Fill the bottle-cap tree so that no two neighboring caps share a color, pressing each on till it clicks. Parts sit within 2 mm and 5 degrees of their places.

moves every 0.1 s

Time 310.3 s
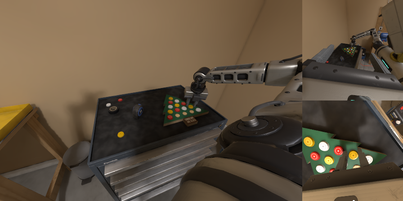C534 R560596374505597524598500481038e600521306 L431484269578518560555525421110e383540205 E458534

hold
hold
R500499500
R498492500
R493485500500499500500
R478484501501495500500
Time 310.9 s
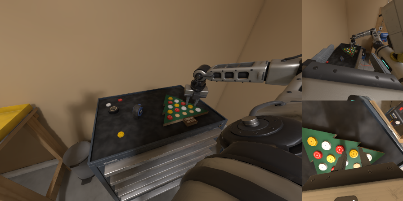C534 R558592374504597524598500481037e600521306 L431484269578518560555525421110e383540205 E458534

R463486503501492500500
R453490504502490500500
R448494504502490501500
R446496504502489501500
R446497505502489501500
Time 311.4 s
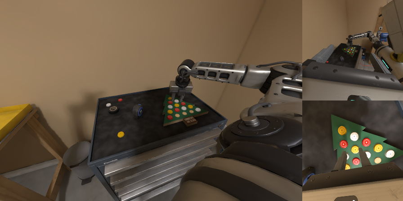C534 R534587376499596528600501499037e592533318 L431485269578518560555525421110e383540205 E458534

R446498505502489500500
R446499505502489500500e466529526
R446499504502489501500e464523523
R446499504502489501500e461520521
R446500504502489501500e459521518
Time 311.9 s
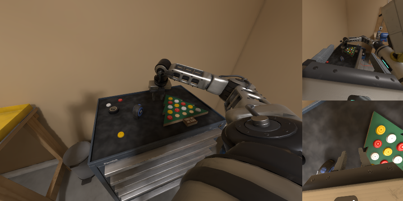C534 R505587378492595530598502519037e573548331 L431485269578518560555525421110e383540205 E458534

R446500504502488501500
R447500504502489501500
R446500504503489501500
R446500504503489501500
R446500504502489501500
